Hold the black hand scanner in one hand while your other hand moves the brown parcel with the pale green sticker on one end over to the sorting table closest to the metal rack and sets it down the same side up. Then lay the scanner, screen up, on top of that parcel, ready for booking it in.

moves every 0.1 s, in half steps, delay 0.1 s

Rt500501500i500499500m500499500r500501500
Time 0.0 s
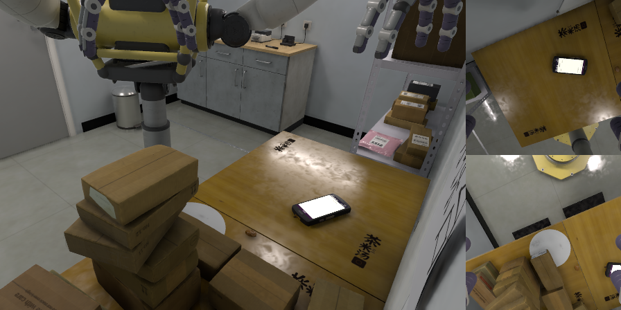C530 R448536437500600500587500550202t529383735i529616735m471616735r471384735e337482466 L603531437500600500413500450202t529617735i529383734m471383734r471617734e609471553

R501502493t500505500i500495500m500495500r500505500 L496508499
R502504483e503492505 L491518498
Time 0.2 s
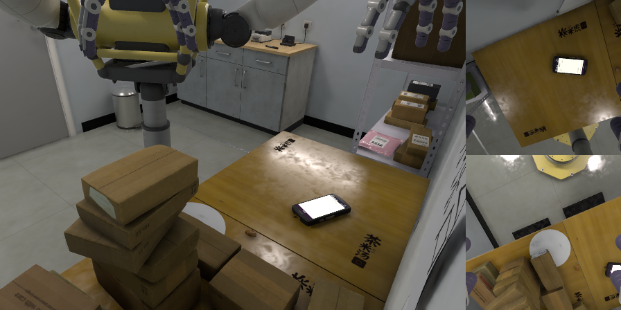C530 R448536437500600500587500550202t529384735i529615735m471615735r471385735e337482466 L603531437500600500413500450202t529617735i529383734m471383734r471617734e609471553

R502508464498498499500t500504500i500496500m500496500r500504500e502482510 L484536494
R502512449497494497500t500503500i500496500m500496500r500504500e500490506 L479554490
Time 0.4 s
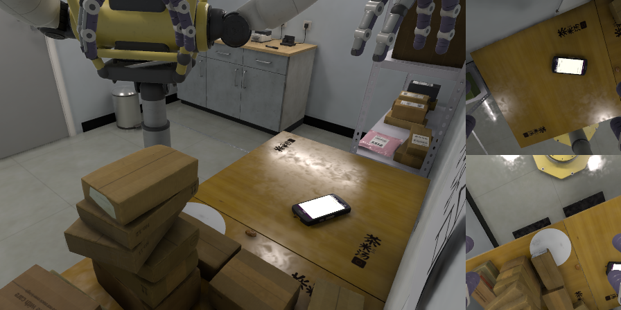C530 R448536435500600500587500550197t529388735i529611735m471611735r471389735e338481466 L601533437500600500413500450202t529617735i529383734m471383734r471617734e609471553

R502516430494490492500t500503500e494510495 L471572488500502500500
R502522412489486488500t500499500i500499500m500499500r500501500 L463590484500504500500
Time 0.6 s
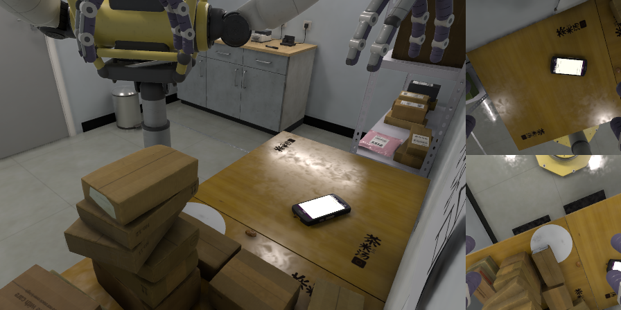C530 R448538429501600499585499553192t529391735i529609735m471609735r471392735e338480467 L599539436500600500413500450202t529617735i529383734m471383734r471617734e610472552

R502524399486484485500t500503501i500494501m500494501r500505501 L458600482499504502500
R502524396485482484500t500500499i500501500m500501500r500499500 L456602483499504502500
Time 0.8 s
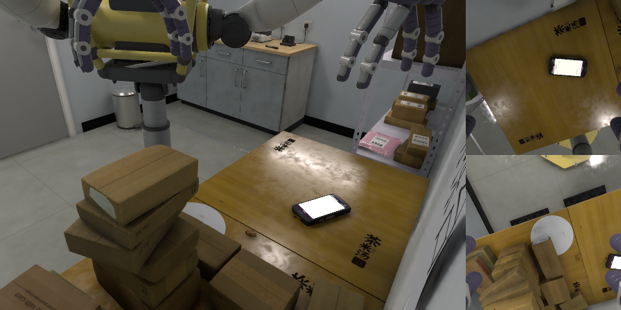C530 R449540419505600496582498557192t529390735i529608735m471608735r471392735e338482465 L595549434501600501413501451202t529617735i529383734m471383734r471617734e611474551

R502526396483482486500t500504501i500495501m500495501r500505501 L456604483497504503500
R504524395482482484500t500500499i500502499m500502499r500498499 L456604483497504503500
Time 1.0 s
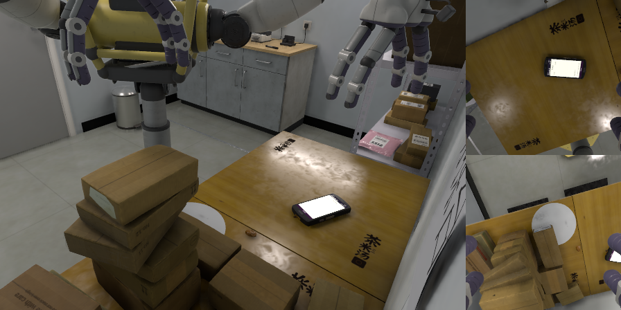C530 R449542411509599494579496562187t529393735i529605736m471605736r471394736e337486463 L592557433501600501412501452202t529617735i529383734m471383734r471617734e612477548

R503526392481482486500 L455604482497504503500
R502526393481482486500 L456604483497504503500
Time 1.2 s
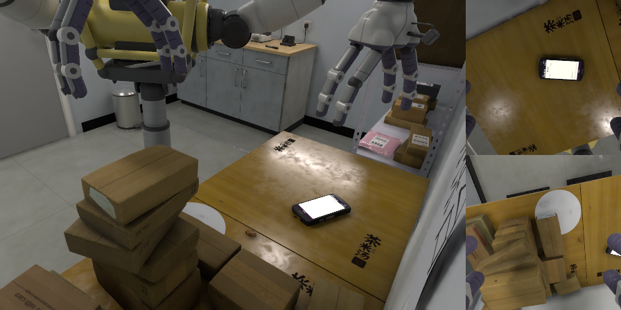C530 R450544401515598490574496567185t529394735i529605736m471605736r471395736e336490461 L587568431501600501412501453202t529617735i529383734m471383734r471617734e613479545

R501526395479484485500t500499500 L456602483497504503500
R501524398479484485500m500501500 L458602485497504503500
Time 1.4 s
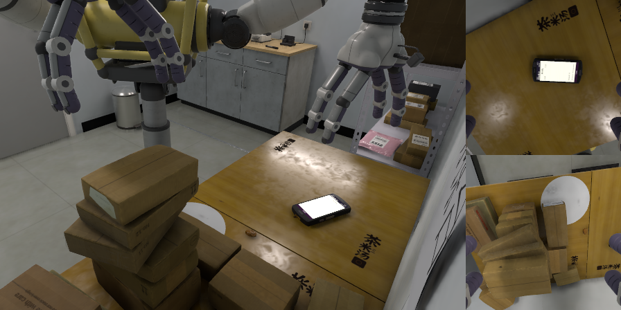C530 R451548387521597486567496574189t529393734i529607735m471607735r471393735e336494459 L581581429501600501411501455202t529617735i529383734m471383734r471617734e613481542

R502522406481488489500 L461590485
R503518420485492493500 L466576487497502503500
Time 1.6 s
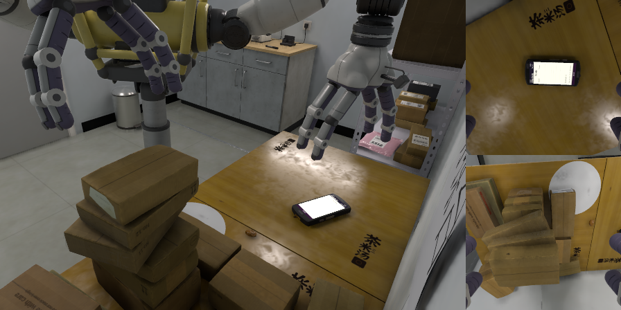C530 R451550377526595482562497578189t529392734i529607735m471608735r471393735e336498458 L577592428501600501410501456202t529617735i529383734m471383735r471617734e613483537

R504514440488496495500 L475558489
R503508460 L484540491
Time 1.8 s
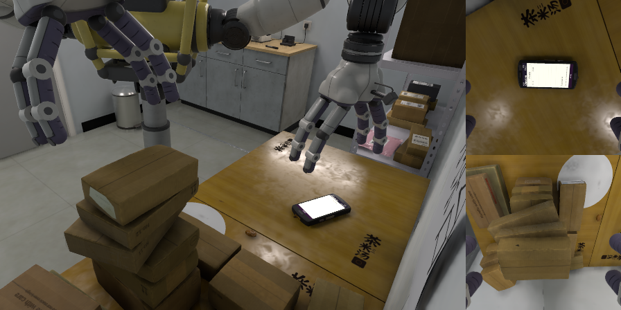C530 R452551370528594481560498580189t529392734i529607735m471608735r471393735e337502457 L574598427501600502410502456202t529617735i529383735m471383735r471617734e612484533

R501504477 L490522497
R501500490 L496508499
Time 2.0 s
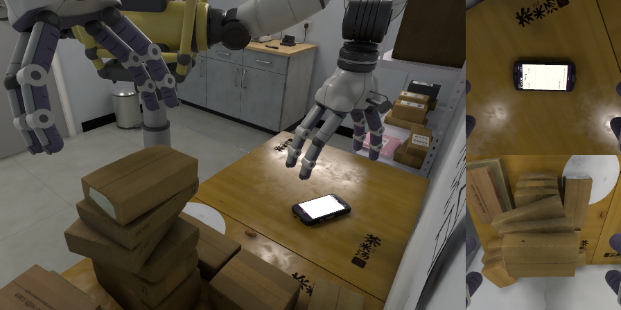C530 R452553365530593479560499580189t529392734i529607735m471608735r471393735e339503456 L572603425500600501410501456202t529617735i529383735m471383735r471617734e612484530

hold
hold
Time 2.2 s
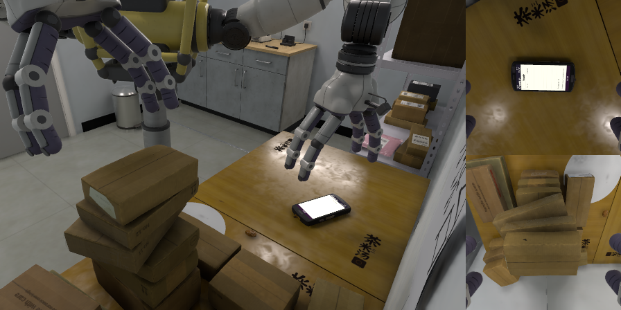C530 R452553365530593479560499580189t529392734i529607735m471608735r471393735e340503456 L572604426500600501410500456202t529617735i529383735m471383735r471617734e612485530

R501500498t500502500i500499500m500499500r500501500 L501502498t500499500i500501500m500501500r500499500
R507506495t500503501i500497501m500497501r500503501 L501514498t500488500i500512500m500512500r500488500
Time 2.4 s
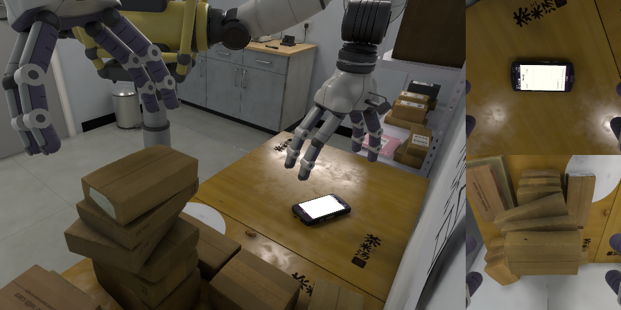C530 R452552365530593478560500580189t529392735i529607735m471608735r471393735e339503456 L572603425500600500410500456202t529617735i529383735m471383735r471617734e613485531

R513514490t500506501i500492502m500492502r500508502 L500528500i500512500m500512500r500488500
R523526483t500501501i500498501m500498501r500502501 L502548501t500490500i500510500m500510500r500490500
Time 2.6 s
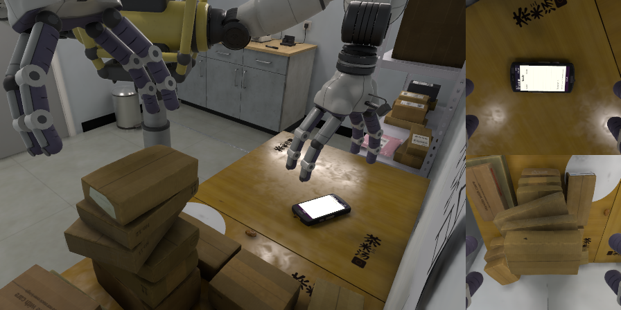C530 R453553364530593478560500580185t529394735i529605735m471606735r471394735e340503456 L572605425500600500410500456191t529609735i529391735m471391735r471609735e613486530

R531534476t500504500i500493501m500493501r500507501 L502568501t500501501i500502501m500502501r500498501
R534542476t500499499i500502498m500501498r500498498 L502588501t500502500i500501500m500501500r500499500
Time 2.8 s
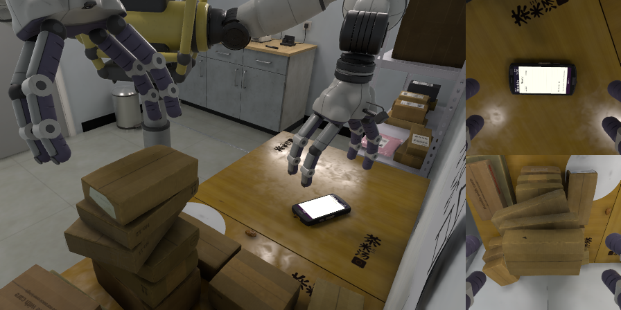C530 R455555363530593478560500580180t529396735i529602736m471603736r471398736e343505456 L572609425500600500410500456183t529604735i529396735m471396735r471604735e613487529

R531546476t500501500i500497500m500498500r500502500 L500598500t500500499
R525546480t500498500i500504499m500504499r500496499 L500594500t500496499i500501499m500501499r500499499
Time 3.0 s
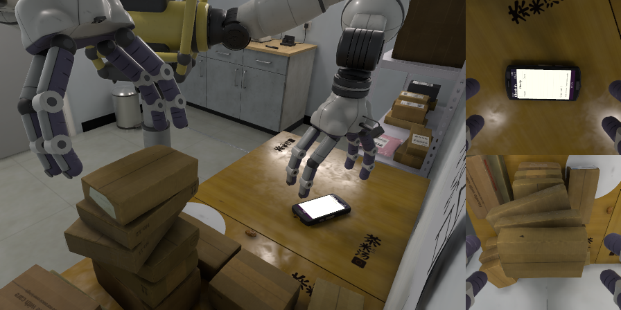C530 R459560360530593479560499580178t529397735i529601735m471601735r471399735e348507456 L572620426500600501410500456184t529606735i529397735m471397735r471603735e613489526

R522544484 L500578500t500496501i500505501m500505501r500495501
R516538487t500499499m500502499 L500558500t500499500i500499500m500499500r500501500
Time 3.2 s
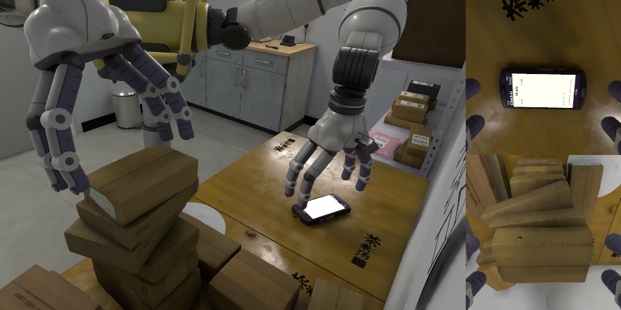C530 R461564358530593479560499580179t529397735i529601735m471602735r471398735e353510456 L572627426500600502410501456181t529604734i529397735m471397735r471603735e613492522

R512530492 L500538500i500499500m500499500r500501500
R508524494 L500518500i500498499m500498499r500502499
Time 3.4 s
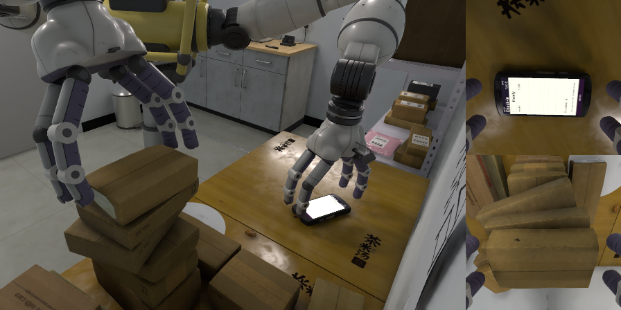C530 R463569357530593478560500580182t529396735i529603735m471604735r471396735e355513456 L572635426500600501410500456178t529602735i529398735m471398735r471602735e613494520

R505522494
hold
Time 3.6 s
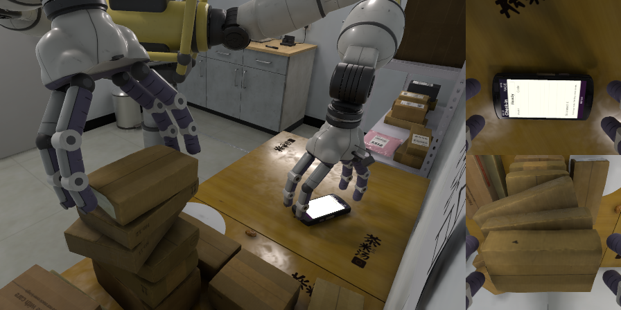C530 R464571356530593478560500580182t529396734i529603735m471604735r471396735e355514456 L572636426500600501410500456179t529603735i529398735m471398735r471602735e613495520

hold
R500498500
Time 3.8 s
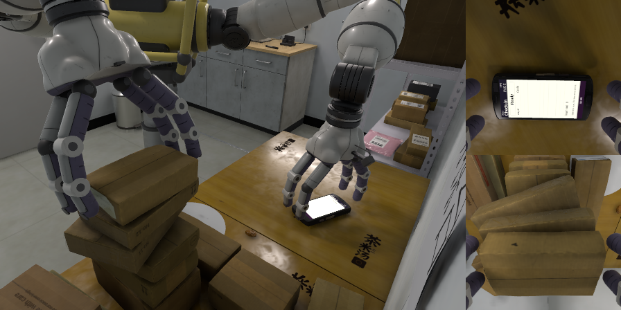C530 R464573356530593478560500580182t529396734i529603735m471604735r471396735e356515456 L572636426500600500410500456180t529603735i529397735m471397735r471603735e614495520

hold
hold
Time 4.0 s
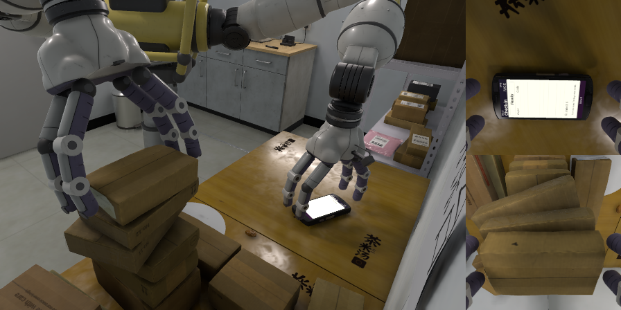C530 R464572356530593477560500580182t529396734i529603735m471604735r471396735e356515456 L572636426500600500410500456180t529603735i529397735m471397735r471603734e614495520

L500510500
L502520501
